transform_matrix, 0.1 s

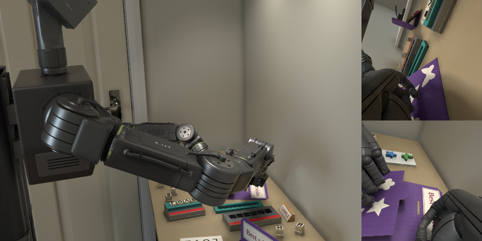R 569 30 833, -28 21 -94, 73 68 -6, 0, tips 14 36 90, 16 43 90, 5 37 54, -9 35 48, -19 35 44. L 524 133 813, 45 -18 -88, 5 98 -17, 29, tips 13 -11 91, 13 -69 92, 5 -37 62, -8 -34 56, -18 -33 50. Base. Camera 59 -1019 1408, 27 92 -28, 95 -30 -4
right matrix: -0.624 0.731 -0.275 0.569 0.704 0.679 0.207 0.030 0.338 -0.065 -0.939 0.833; gripper: 0.000; thumb: 0.014 0.036 0.090; index: 0.016 0.043 0.090; middle: 0.005 0.037 0.054; ring: -0.009 0.035 0.048; little: -0.019 0.035 0.044
left matrix: -0.894 0.053 0.446 0.524 -0.030 0.984 -0.176 0.133 -0.448 -0.171 -0.878 0.813; gripper: 0.029; thumb: 0.013 -0.011 0.091; index: 0.013 -0.069 0.092; middle: 0.005 -0.037 0.062; ring: -0.008 -0.034 0.056; little: -0.018 -0.033 0.050
base: 0.000 0.000 0.000

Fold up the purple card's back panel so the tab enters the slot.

right matrix: -0.392 0.890 -0.232 0.609 0.889 0.432 0.155 0.028 0.238 -0.146 -0.960 0.839; gripper: 0.016; thumb: 0.014 0.018 0.091; index: 0.014 0.062 0.092; middle: 0.005 0.037 0.058; ring: -0.009 0.035 0.053; little: -0.018 0.033 0.048
left matrix: -0.915 0.115 0.388 0.517 0.060 0.987 -0.151 0.135 -0.400 -0.115 -0.909 0.802; thumb: 0.013 -0.011 0.090; index: 0.013 -0.068 0.092; middle: 0.005 -0.037 0.063
